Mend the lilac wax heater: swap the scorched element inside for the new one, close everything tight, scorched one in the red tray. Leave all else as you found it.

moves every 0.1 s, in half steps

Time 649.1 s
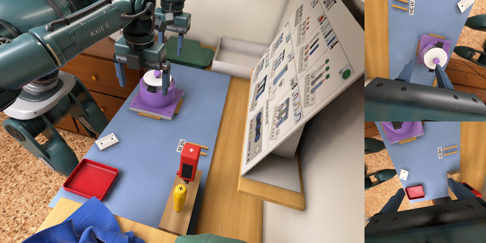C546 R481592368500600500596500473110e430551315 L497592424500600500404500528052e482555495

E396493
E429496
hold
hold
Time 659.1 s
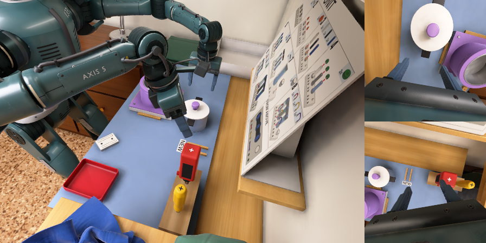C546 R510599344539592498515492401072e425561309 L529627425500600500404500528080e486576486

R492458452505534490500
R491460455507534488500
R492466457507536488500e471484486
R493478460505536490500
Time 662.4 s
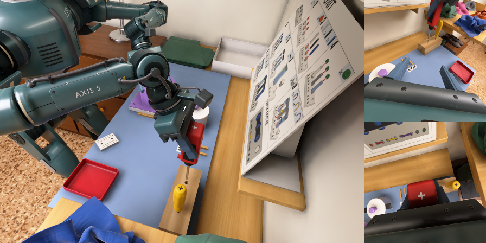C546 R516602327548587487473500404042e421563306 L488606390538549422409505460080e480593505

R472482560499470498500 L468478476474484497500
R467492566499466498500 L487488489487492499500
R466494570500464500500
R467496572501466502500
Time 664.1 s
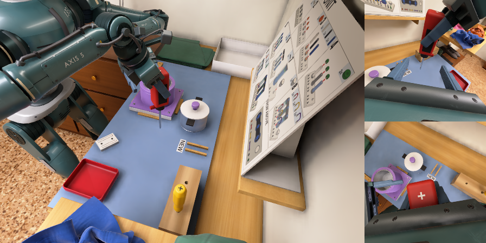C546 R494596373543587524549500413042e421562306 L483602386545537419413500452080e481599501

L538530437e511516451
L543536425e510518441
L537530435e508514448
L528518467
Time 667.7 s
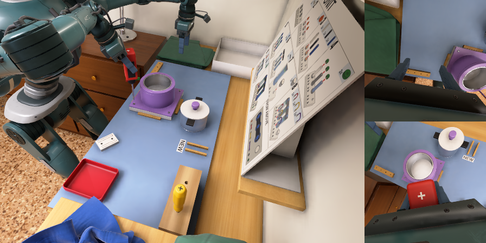C546 R465610422546587517534500406042e442550338 L511620484499600499472499404076e460581536

hold
R498500501
R496506499
R495514497
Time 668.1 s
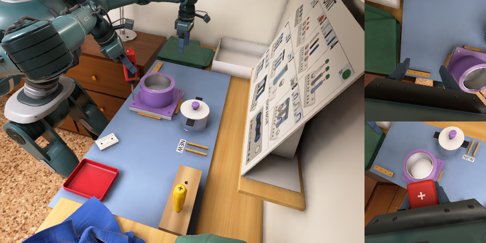C546 R464611421546587517534500406042e443551339 L511620484500600500472500404076e460581536

R498516499
R500516500
R502518499
R504518501
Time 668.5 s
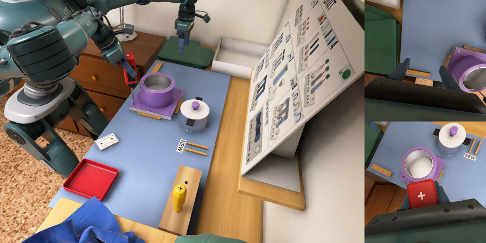C546 R464614421546587517534500406042e444553339 L511620484500600500472500404076e460581536

hold
hold
hold
hold
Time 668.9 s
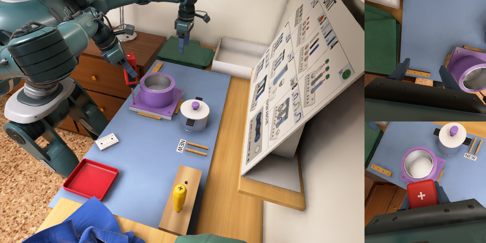C546 R465615421546587516534500406042e444553339 L511620484500600500472500404076e460581536

hold
R502512499
hold
R502514499
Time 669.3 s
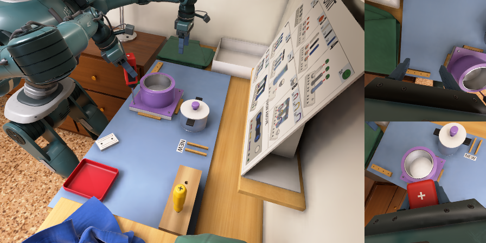C546 R465615421546587516534500406042e444553339 L511620484500600500472500404076e460581536

R502516499
hold
R502518499
hold
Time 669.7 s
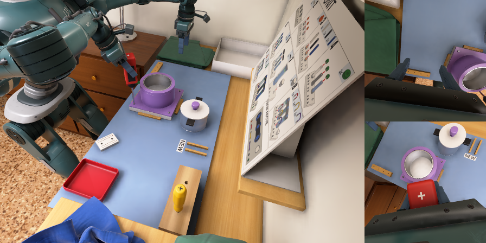C546 R464615421546587516534500406042e444553339 L511619484500600500472500404076e460581536

hold
hold
hold
hold
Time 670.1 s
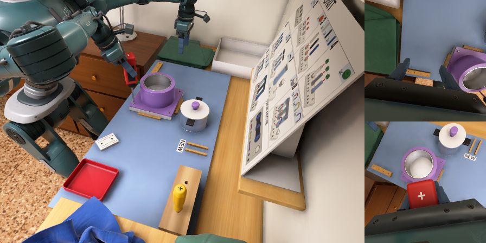C546 R464614421546587516534500406042e444553339 L511619484500600500472500404076e460581536

hold
hold
R504518499
R504516501
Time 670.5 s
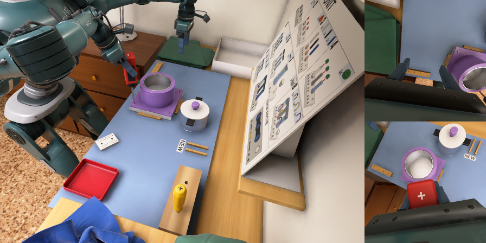C546 R464614421546587517534500406042e444552339 L511619484500600500472500404076e460581536

hold
hold
hold
hold
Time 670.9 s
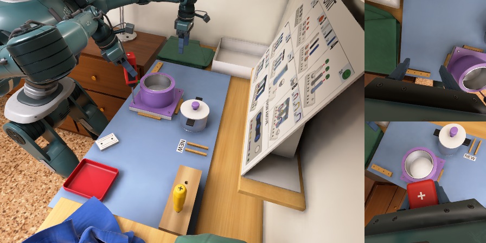C546 R465614422546587516534500406042e444552339 L511619484500600500472500404076e460581536

R504516499
hold
hold
hold
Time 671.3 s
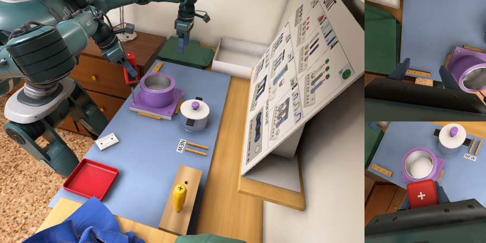C546 R465614422546587517534500406042e444552339 L511619484500600500472500404076e460581536

hold
hold
hold
hold
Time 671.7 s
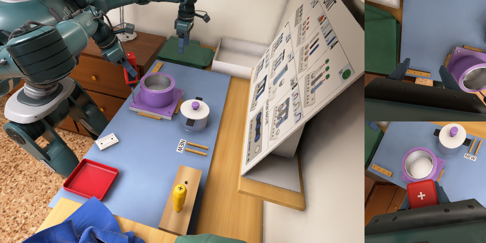C546 R465614422546587517534500406042e444552339 L511619484500600500472500404076e460581536

R500506500
R499494498
R499476498 L500500500
R497458505
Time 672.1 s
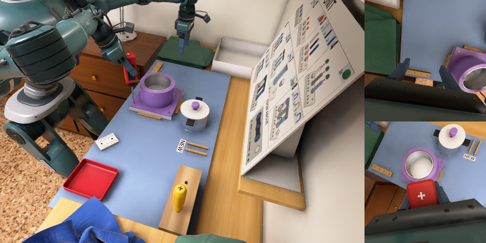C546 R465612421546587517534500406042e443552338 L511620484500600500472500404076e460581536

R494464537500488500500e501480525
R493480571500474500500e514490548
R498492586500468500500e520502557
R502494585500468500500
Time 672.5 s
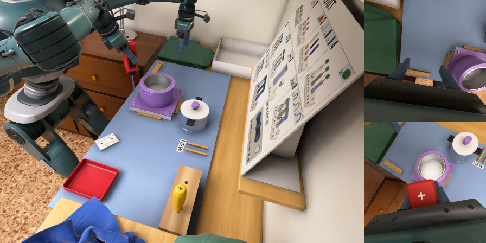C546 R464607434543587523548500412042e445549347 L511619484500600500472500404076e460581536

R511494580502468499500
R522496577502468499500
R534498575500468500500
R539502570499470498500
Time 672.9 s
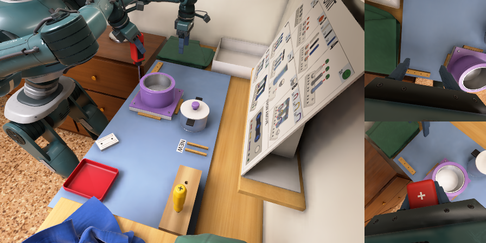C546 R468607451535588533568500426042e449554358 L511619484500600500472500404076e460581536

R534514553501476498500
R525522535502484499500
R513516515
R504504505
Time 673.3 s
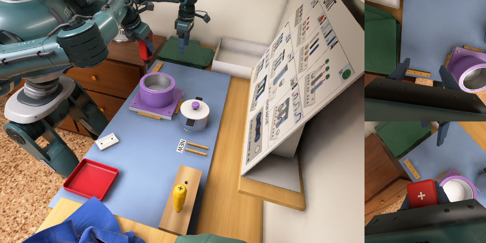C546 R474610459531587538576500435042e452559364 L511619484500600500472500404076e460581536

hold
hold
hold
hold
R499510498
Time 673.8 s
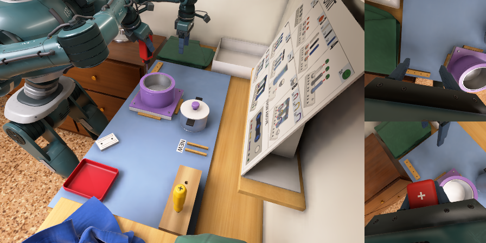C546 R474610460532587538576500435042e452559364 L511619484500600500472500404076e460581536

R501518498e500500500
R501520498
R500516500
R501518502
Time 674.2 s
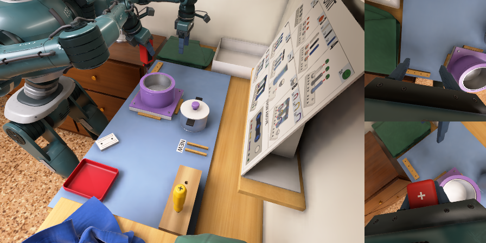C546 R474615459531587538576500435042e452560364 L511619484500600500472500404076e460581536

R502518501
R502514501
R502516501
hold
